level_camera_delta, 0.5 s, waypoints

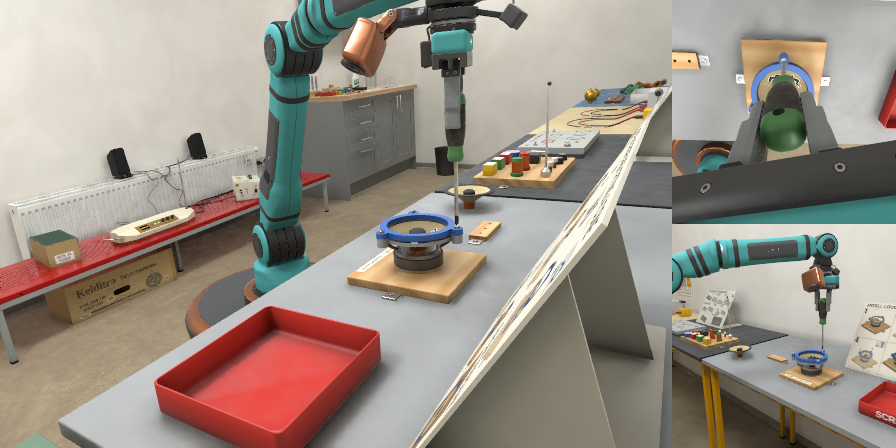R 170 85 752, 0 100 0, -32 0 -95, 31. Camera 346, -2 30 95, 100 8 0

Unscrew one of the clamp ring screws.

R500507498500395501490
